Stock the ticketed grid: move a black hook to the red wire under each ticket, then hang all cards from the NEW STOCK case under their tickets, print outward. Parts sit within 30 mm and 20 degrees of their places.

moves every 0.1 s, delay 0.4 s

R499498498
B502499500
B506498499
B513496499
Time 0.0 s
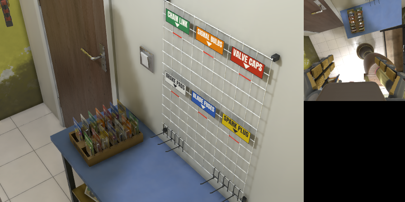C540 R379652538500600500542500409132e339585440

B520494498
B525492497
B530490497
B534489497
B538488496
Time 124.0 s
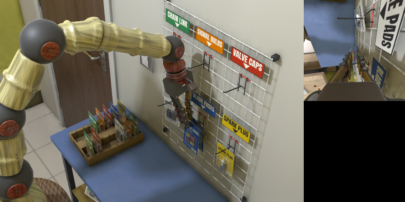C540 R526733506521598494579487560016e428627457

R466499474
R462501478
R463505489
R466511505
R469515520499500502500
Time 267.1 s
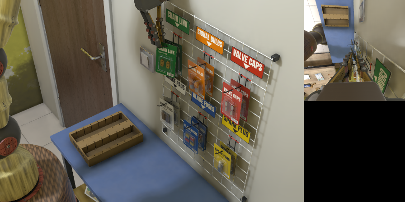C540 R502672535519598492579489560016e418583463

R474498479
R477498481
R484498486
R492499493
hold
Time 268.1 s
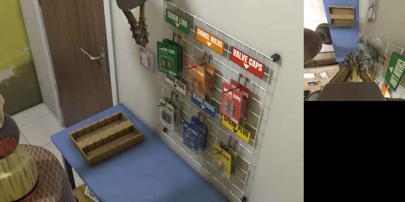C540 R489667525519598492579489560006e408579452

hold
R499498498
hold
hold
hold
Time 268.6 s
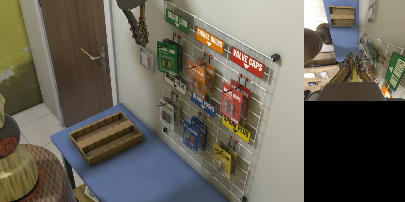C540 R489666525519598492579489560006e407579452

R496498494500500500540
R491499490500500500540
R484499484500500500540
R479498478500500500540
R477497476500500500539
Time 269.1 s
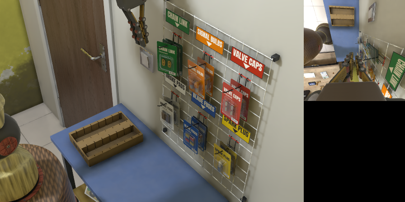C540 R488666524519598492579490560006e407578451

R477498477
R483499483
R490500489
R496500495
hold
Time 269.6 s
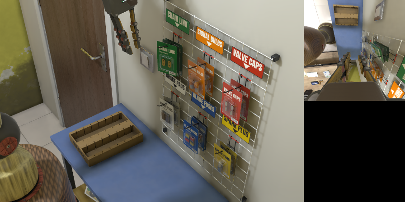C540 R478666514519598492579489560035e398577441

hold
hold
R502500500
R507502505
R515507513
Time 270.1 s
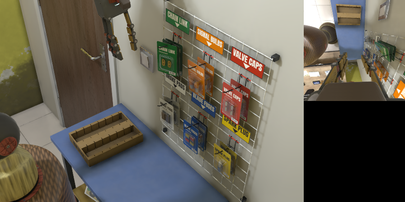C540 R476667512519598492579490560049e396576439

R521511518
R524512520
R523511519
R518508515
R513505510
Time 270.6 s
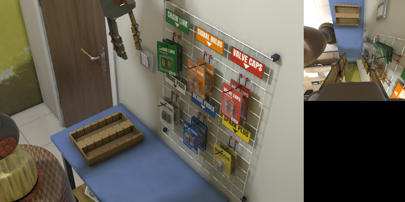C540 R480669516519598492580490560049e399577443

R508501505
R505499502
R504499502
R505499503
R505499503
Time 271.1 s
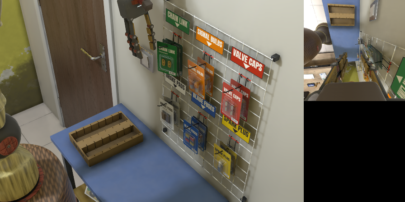C540 R491675525518598491580490560049e410580454

R505499502
R504499502
R504498502
R504497502
R504498501
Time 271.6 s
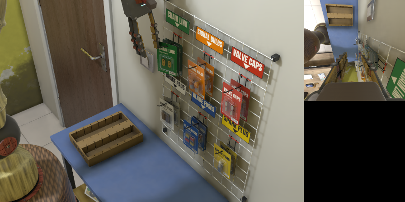C540 R494675528519598492579490560049e412581457

R502498500
hold
hold
hold
R499499498
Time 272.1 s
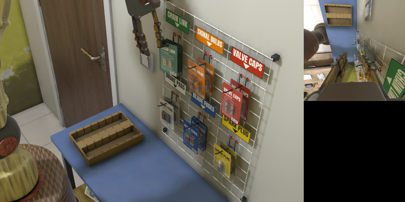C540 R497675530519598492579490560049e414582459

hold
R500500499
hold
hold
hold
hold
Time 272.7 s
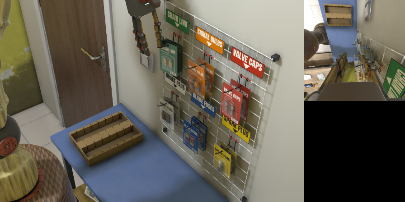C540 R497675530519598492579490560049e414582459

R496499495
R492499493
R489497491
R486495489
R483494486
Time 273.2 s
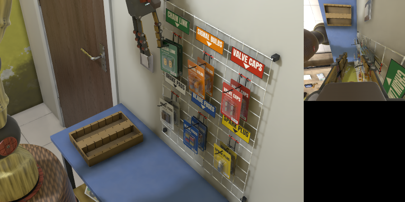C540 R497675530519598492579490560049e415582459

R481492483
R477489480
R474488479
R474487479
R476488481
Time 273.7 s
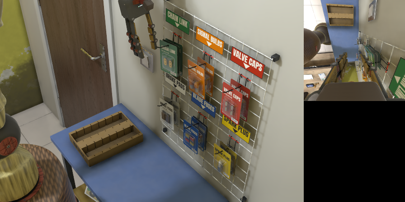C540 R490674524519598492579489560049e408579452

R483491486
R490495491
R496498496
R498499498
hold
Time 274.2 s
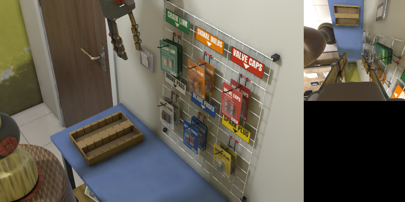C540 R478669515519598492579489560049e398577442

hold
hold
hold
R500498498
R500498498
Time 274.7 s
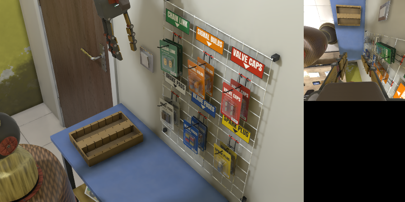C540 R475668514519598492579490560049e396577439

R499498498
hold
R499498498
hold
hold
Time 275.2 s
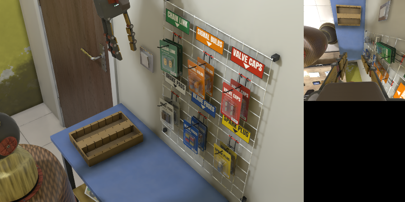C540 R475668513519598492579490560049e396577439

hold
hold
hold
hold
hold
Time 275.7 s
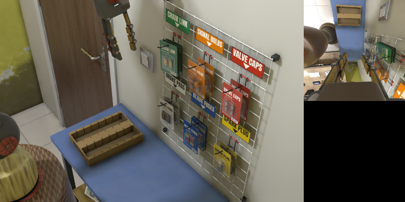C540 R475668513519598492579490560049e396577439

hold
hold
hold
hold
hold
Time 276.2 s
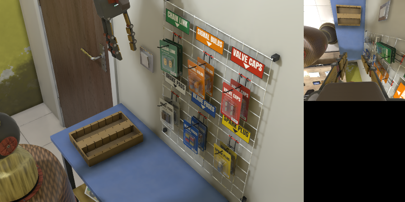C540 R475668513519598492579490560049e396577439

done
